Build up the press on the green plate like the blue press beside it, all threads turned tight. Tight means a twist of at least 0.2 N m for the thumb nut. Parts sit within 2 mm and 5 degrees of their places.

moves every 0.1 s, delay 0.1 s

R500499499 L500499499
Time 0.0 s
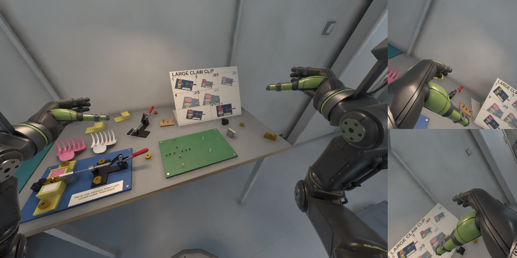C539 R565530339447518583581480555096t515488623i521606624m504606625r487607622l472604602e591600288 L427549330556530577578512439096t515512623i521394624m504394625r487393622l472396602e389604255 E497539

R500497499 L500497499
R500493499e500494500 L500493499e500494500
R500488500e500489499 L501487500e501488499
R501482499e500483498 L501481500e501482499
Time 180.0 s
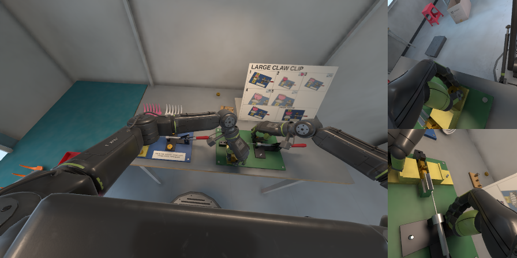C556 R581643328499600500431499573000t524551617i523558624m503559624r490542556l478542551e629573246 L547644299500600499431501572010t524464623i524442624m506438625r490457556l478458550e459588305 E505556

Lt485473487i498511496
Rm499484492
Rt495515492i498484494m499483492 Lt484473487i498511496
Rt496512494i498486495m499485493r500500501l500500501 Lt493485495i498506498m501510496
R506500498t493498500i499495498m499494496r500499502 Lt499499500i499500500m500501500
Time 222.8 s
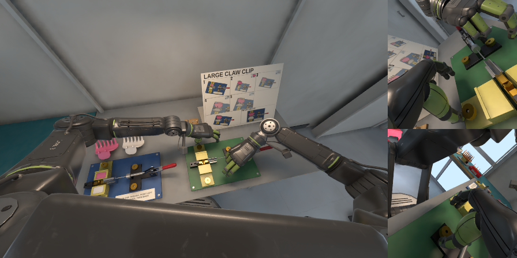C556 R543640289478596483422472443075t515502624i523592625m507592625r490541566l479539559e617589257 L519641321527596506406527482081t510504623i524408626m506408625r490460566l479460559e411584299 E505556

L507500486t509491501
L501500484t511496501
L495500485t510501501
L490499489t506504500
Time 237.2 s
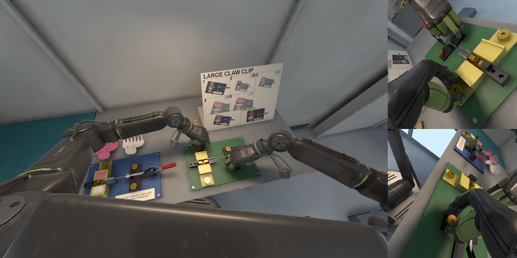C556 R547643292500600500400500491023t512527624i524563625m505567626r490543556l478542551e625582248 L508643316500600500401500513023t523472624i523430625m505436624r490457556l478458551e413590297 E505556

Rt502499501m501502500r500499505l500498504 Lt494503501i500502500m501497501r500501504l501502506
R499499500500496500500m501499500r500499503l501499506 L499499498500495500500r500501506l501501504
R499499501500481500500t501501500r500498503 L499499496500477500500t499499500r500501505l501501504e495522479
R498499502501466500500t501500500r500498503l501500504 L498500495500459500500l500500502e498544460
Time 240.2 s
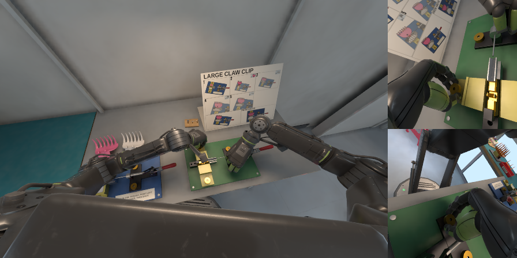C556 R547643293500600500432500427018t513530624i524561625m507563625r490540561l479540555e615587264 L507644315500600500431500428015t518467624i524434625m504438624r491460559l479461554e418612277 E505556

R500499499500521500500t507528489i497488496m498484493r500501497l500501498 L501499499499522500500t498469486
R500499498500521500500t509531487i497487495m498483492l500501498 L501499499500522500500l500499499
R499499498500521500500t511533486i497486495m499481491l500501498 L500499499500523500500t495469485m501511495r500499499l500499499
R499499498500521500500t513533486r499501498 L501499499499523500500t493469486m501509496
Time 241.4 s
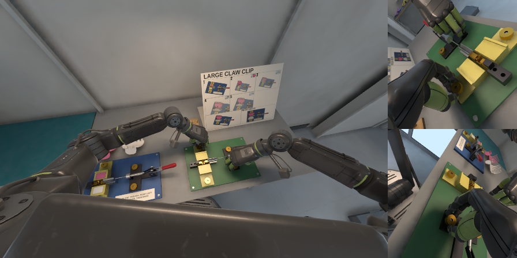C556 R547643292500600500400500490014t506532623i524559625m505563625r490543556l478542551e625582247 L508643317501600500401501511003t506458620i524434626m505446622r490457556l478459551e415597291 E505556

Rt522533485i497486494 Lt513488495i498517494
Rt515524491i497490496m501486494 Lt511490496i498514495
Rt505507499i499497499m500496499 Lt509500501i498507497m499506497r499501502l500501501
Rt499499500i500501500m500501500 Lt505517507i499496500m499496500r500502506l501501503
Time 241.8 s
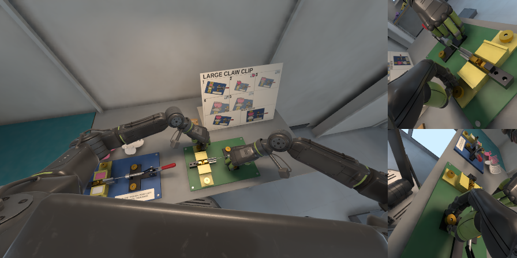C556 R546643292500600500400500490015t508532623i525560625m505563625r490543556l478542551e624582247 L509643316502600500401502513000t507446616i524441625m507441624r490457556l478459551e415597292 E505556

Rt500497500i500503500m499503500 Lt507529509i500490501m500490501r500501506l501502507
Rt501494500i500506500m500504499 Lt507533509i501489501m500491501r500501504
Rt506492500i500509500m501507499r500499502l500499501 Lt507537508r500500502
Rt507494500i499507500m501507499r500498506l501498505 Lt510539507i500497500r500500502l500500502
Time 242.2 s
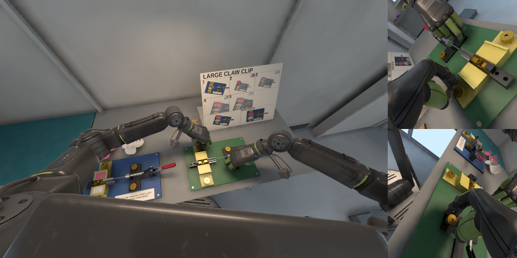C556 R546643292500600500400500491022t506528623i525563625m504567626r490543556l478542551e624582248 L509642317502600501401502513004t507452617i523433625m506433625r490459562l479461557e415597292 E505556

Rt506497501m502503500r500498505l500498504 Lt511541507m500499500r500500502l500500502
Rt504500501m501498500r500498504l501499506 Lt514542506r500500502
Rr500498504 Lt512535503r500500502
R499499501500496500500l501499504 L492510498498495503500t513534502r500501501
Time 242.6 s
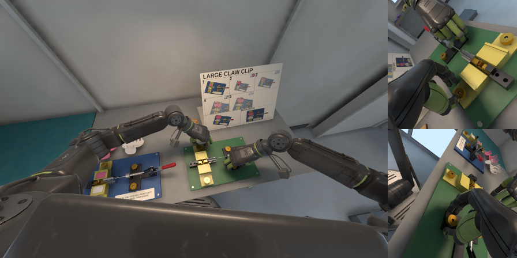C556 R546643292500600500400500491034t513522624i524570625m506573625r490541561l478540555e624582248 L509641317502600501401502513024t513469621i523430625m506430626r490459564l479461559e415597293 E505556

R499499502500482500500r500500502l500500502 L490511495498477503500r500501501
R498498502500467500500r500500502l500500501 L489511492499459502500t512532502
R497498501500460500500r500501501 L496501495501450499500t497494501
R499498500500459500500r500501501 L499499498501448500500t491479501
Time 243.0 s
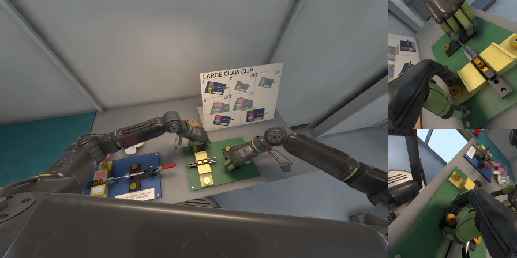C556 R546643293500600500406500466032t515523624i524570625m506570625r490539565l479539559e621584253 L507644315500600500402500482056t525500624i523430625m506430625r490460566l479461560e412600288 E505556

R501499500500458500500r500501501 L502499499501448500500t491477500
R501499500500461500500 L501499499501451500500
R500499500500476500500 L500498499501469500500
R499499500500492500500 L500499499501488500500t501497499
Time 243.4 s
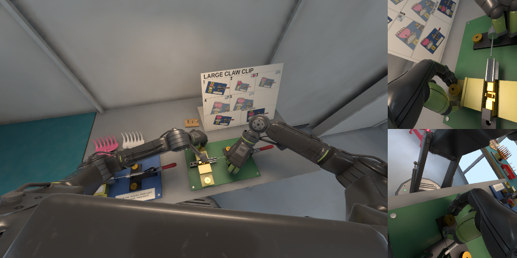C556 R547643293500600500443500418032t515523624i524570625m506570625r490540566l479539559e612588267 L507644315501600500440500420034t514479625i523430625m506430625r490460566l479461560e419612277 E505556

hold
L500499498500500501500t502500500
Lt503501500
hold
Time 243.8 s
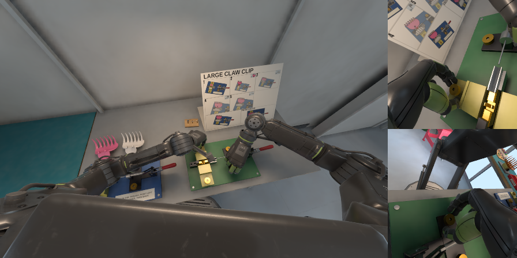C556 R547643293500600500449500414032t515523624i524570625m506570625r490540566l479539559e611588268 L507643315501600500448501414030t513475624i523430625m506430625r490460566l479461560e422614276 E505556

Rt500505500i500497500m500496500 Lt502497501i500505500m500505500
Lt501497501
Rt500505500m500496500 Li500505500m500505500
Rt500504500i500497500m500496500 L499500499t500495500i500501500m500501500
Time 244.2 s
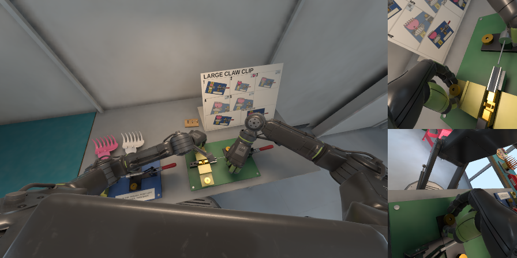C556 R547643293500600500449500414026t515527624i524568625m506567625r490540566l479539559e611588268 L508643315500600500448500415025t515473624i523433626m506433626r490460566l479461560e422614276 E505556

Rt500504500m500496500 Lt500495500
Rt500499500i500497500m500496500 Lt500495500
Ri500497501m500501500 Lt501494498i500505499m500505498
Ri500497501 Lt502482493i499512496m500512495r500500498l500500498
Ri500496500 Lt503470487i498518494m499518492r500500497
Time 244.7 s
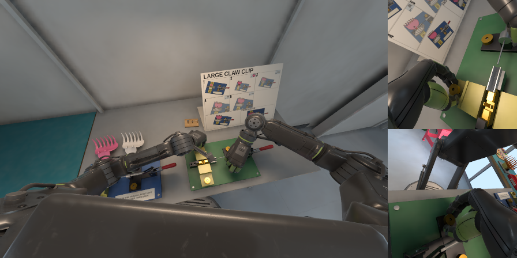C556 R547643293500600500449500414022t515527625i524564626m506565625r490540566l479539559e611588268 L508644315500600500448500415020t515468625i524434626m506433626r490460566l479461559e422614276 E505556

Rt501507499m500497499 Lt504468485i497518494m499519492l501500497
Rt502515496i499493497m500492497r500500497l500500498 Lr500500497
Rt502517495i498492497m500491497l501500497 Lr500500497l501499497
R499499499500501500500t502519494i498490497m500491497r500500497 L499499500500501500500t502472488i497515495m500516493
R499499499500508500500t502522492i498489496m500490496r500500497l501501497 L499499500500509500500t501474489i498514495m500516494r500500497l500500498
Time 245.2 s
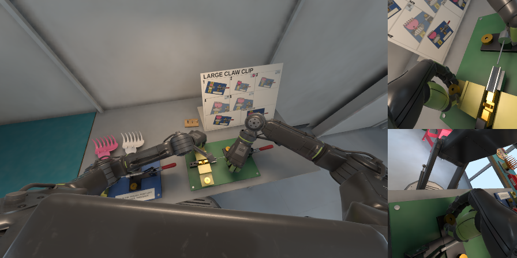C556 R547643294500600500448500414018t515530624i524563625m506563625r490540563l479539557e611588268 L508644315500600500448500415016t517467624i524436625m506435625r490460561l479460555e422614276 E505556

R499499498500516500500t503523492i498488496m500489496r500500497e510495490 L498499500500517500500t500479491i498511496m500513495l500500498
R499499498500520500500t503525491i498487496m499488495r500500497l500500498 L498499500500521500500t500476491i498512496m499513495r500499497l500500498
R499499498500521500500t506528489i498487495m499486494r500500497l500500498 L499499499500522500500t499477491m499512495l500499498
R499499499500522500500t508532487i497486495m499484493l500500498 L499499499500522500500t498476491i498513496
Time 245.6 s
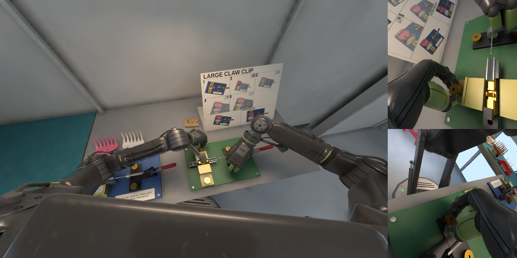C556 R547643293500600500433500426017t512530624i524562625m506564625r490540560l479540555e614587264 L507644315500600500431500427017t518468624i524435625m506436625r490460558l479460553e417611278 E505556

R499499499500522499500t510533485i497486494m499483492r500501497l500501498 L499499500499523499500t497473489i498515495m500512495r499499499l500499499
R499499499500521499500t512533486l500501498 L500499500499523499500t497470487i498517494m501513494l500499499
R499499498500521500500t514532486 L500499499500522500500t495469485i498519493m501513494r500499499
R500499497501521500500t515532486i497485494r499501499l500501499 L500499499500522500500r500499499
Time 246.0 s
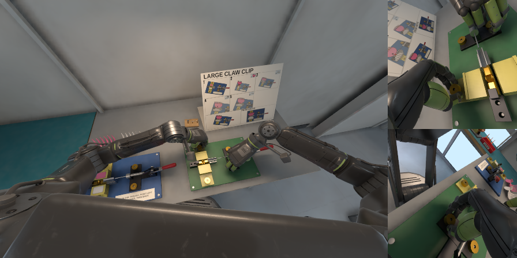C556 R547643293500600500411500454015t507532623i524561625m505562625r491541557l479541552e619585257 L507644316500600500410500457015t523467624i523435625m505439624r490458557l478459551e413604283 E505556

R500499496501521500500 L500498498500523500500t490469485m500511495r500498499
R499498497500521500500 L500498498500523500500
R499499497500520500500t516533485i497487495r500502499 L499498501500522500500t488471486i498516494m500514494
R499499498500513500500 L499498502500522500500
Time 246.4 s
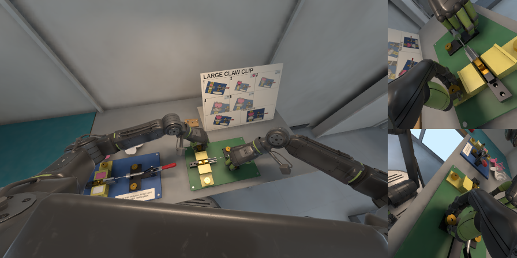C556 R547643293500600500401500483015t507532623i524559624m505564625r490542556l478542551e623583250 L507644315500600500401500489012t524465623i523438624m504437625r490457556l478458551e412599289 E505556

Rt519533485m500482491 L499498503500521500500t487472486i498513495m501515493
L499498506500513500500i498508497m501516492
Rt521533485
Lt486474487
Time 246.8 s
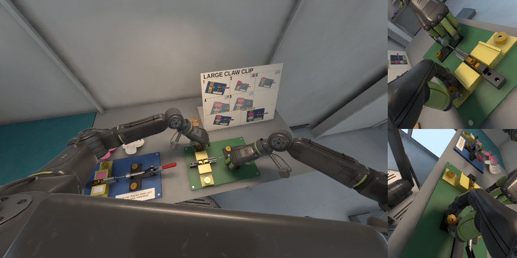C556 R547643293499600500400500491015t506532623i524559624m506564625r490543556l478542551e624582248 L508644315500600498401500513009t523463622i523442623m505437625r490457556l478458551e414596293 E505556

Rt522533484m499481491
Rt516526490i497491496m499485493 Lt491479491i499506498m500513495
Rt506509498i499497499m500495498 L499498506502500500500t495493498i500502500m500504499
Rt499499500i500501500m501501500 Lt500501500i500499500m500499500
Rt500497500i500503500m501503500 Lt499503500i500497500m500497500
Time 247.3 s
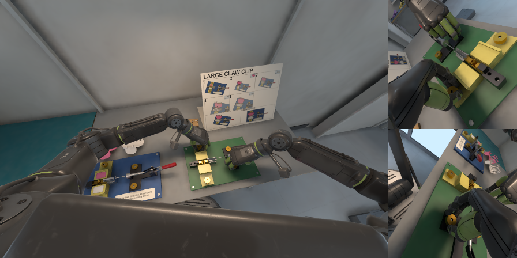C556 R547643293499600500400500491015t506532623i524560624m505564625r490543556l478542551e624582248 L508644315500600499401500513010t524464623i523441624m505437625r490457556l478458551e414596293 E505556

Rt501495500i500505500m501505500 Lt498504500i500496500m500495500
Rt506492501i500509501m501508500r500498504l501498502 Lt492510501i500492501m500493500r500502504l500501501
Rt508493501i499508501m500505500l501497503 Lt489511501i500490501m501496500r500501503l501502505
Rt507497501i499505501m501500500r500498507l500498505 Lt488510501i500490501r500502507l500501504
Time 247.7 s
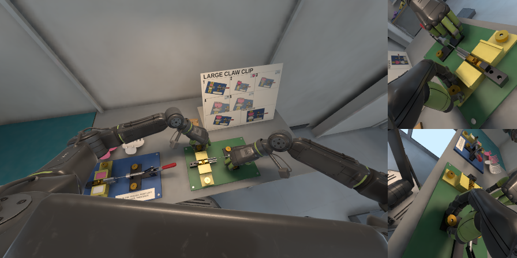C556 R547643292500600500400500491027t507526623i525565624m506570625r490543556l478541551e624582248 L508644316500600500401500513022t524470623i524435625m505431625r490457556l478459551e414596293 E505556

Rm500498500r500500504 L499499499500496500500t494504500i500497500r500501504l500501503
Rt502501500m500498500r500500502l500500502 L499499497500480500500t499500500i500502500r500500504l500500502e494512487
Rr500500502l501500502 L498499496500462500500t502498500i500503500r500500502e494524474
Rt501501500 L498499496501452500500r500500502l500500502e500530469
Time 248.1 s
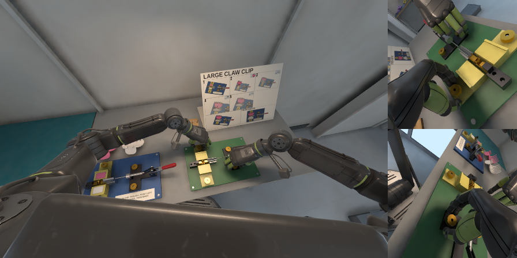C556 R547643292500600500400500491033t514523624i524570625m506571625r490541562l478539556e624582247 L508644316500600500400500501034t513478624i524428625m506429625r490459563l478460556e413597291 E505556

Rr500500502 L499499498501448500500r500500502e510530470
Rr500500502l500500502 L500499499501448500500r500500502l500500502
L500499500501450500500r500501501
Rr500499501 L499499500501467500500r500501501l501500501
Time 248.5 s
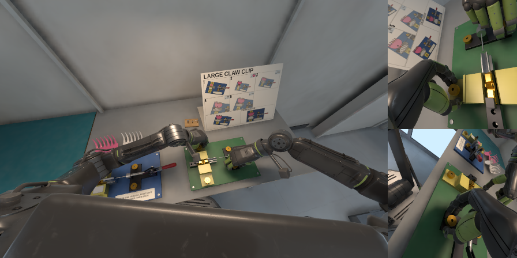C556 R547643292500600500400500491032t515524624i524570625m506570625r490541565l479539558e625582248 L508644315500600499426500433032t515477624i524430625m506429625r490459565l478460558e417610278 E505556

Rr500499501 L499498499
hold
Ll500501501
Lt501497500i500504500m500504500
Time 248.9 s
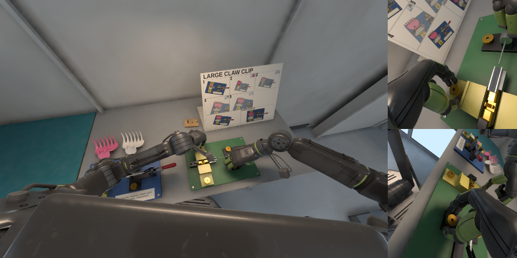C556 R547643292500600500400500491031t515524624i524570625m506570625r490540566l479539559e624582248 L507643315501600500448500415031t514476624i524430625m506429625r490460566l479460559e422615274 E505556

Li500505500
L499500499500499500500t501497500i500505500m500504500
Lt500497500i501500500m500505500
Li500499500m500499500
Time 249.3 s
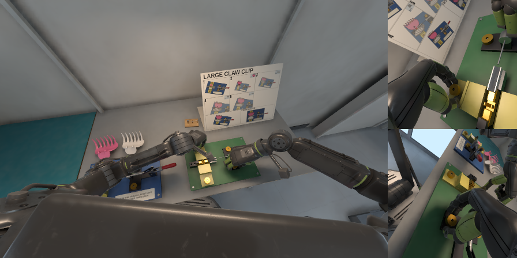C556 R547643292500600500400500491031t515524624i524570625m506570625r490540566l479539559e624582248 L507644315500600500448500415025t515473624i524433626m506433625r490460566l478461560e422615274 E505556

L499499499t500497501m500499500
Lt500497501
Lt500496500
Lt500494500
Lt501488496i499506498m500506498r500500499l501500499
Lt503476491i498513497m500512496r500500497l501500497
Lt505466483i498518494m499517492
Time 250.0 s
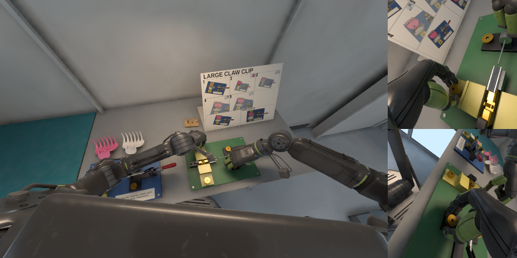C556 R547643292500600500400500491032t515524624i524570625m506570625r490540566l479539559e624582248 L507644315500600500448500414021t515468625i524432626m506432625r490460566l478461560e423616274 E505556

L499499500501501500500r500500497l501500497
L499499500501508500500t505467484i498517494m499517493r500500497l501499497
L499498500500517500500r500500497
L499498501500521500500r500500497l500500498
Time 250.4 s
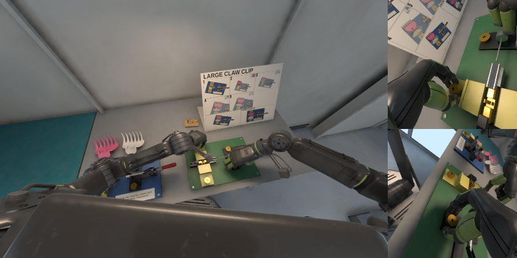C556 R547643293500600500400500491032t515524624i524570625m506570625r490540566l479539559e624582248 L507644315500600500444500417016t515466624i525435625m505434624r490460562l479461556e421615275 E505556

L500499501500522500500r500500497l500500498
L500499500500522499500
L500499500499522499500t499467484m500513494r500499498l500499498
L500499500499523500500
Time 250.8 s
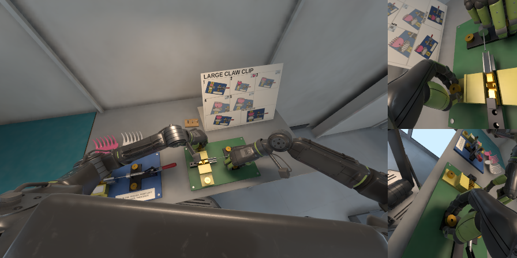C556 R547643292500600500400500491032t515524624i524570625m506570625r490540566l479539559e625582248 L507644316500600500419500442015t521466624i525435625m505438624r491460559l479460553e416609279 E505556

L501498500500523500500
L501498500500522500500t494468485i497518494m501511495r499499499l500499499
L501498500500522499500
L501498500500523499500t490469485l500499499
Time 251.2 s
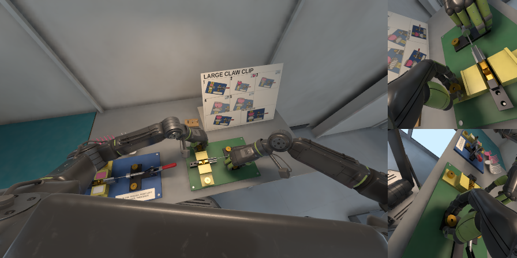C556 R547643292500600500400500491031t515524624i524570625m506570625r490540566l479539559e625582248 L507644316500600500404500471013t525465623i525435625m504439623r490459557l479459552e413603285 E505556

L502498499500523500500t488469485m502509496r500499499
L502498499500523500500t485470485
L502498498499522500500
L500498501500515500500t482470485i497516494r500499499
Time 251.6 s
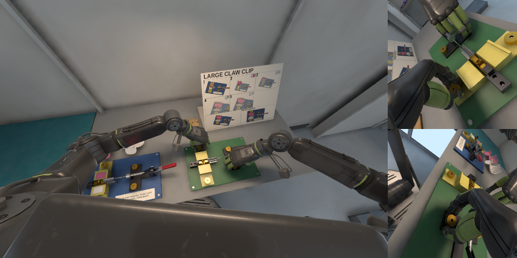C556 R547643292500600500400500491031t515524624i524570625m506570625r490540566l479539559e625582248 L508644316500600500400500500011t527464623i525436625m505439624r490458556l478458551e414599290 E505556

L500498502i497513495m501513494
Lt484471485i498509497
hold
Lt489476489i499507498m499512495
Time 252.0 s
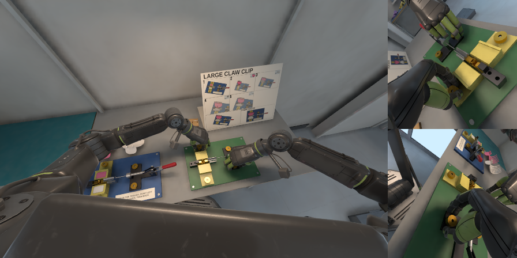C556 R547643293500600500400500491031t515524624i524570625m506570625r490540566l479539559e625582248 L508644315500600499401500513010t524463623i523440624m507436625r490457556l478458551e415598292 E505556

Lt494491497i499503499m500505498
Lt500501500i500499500m500499500
Lt499503500i500497500m500497500
Lt498504500i500496500m500495500
Lt492510500i500492500m500493500r500502503l500501501
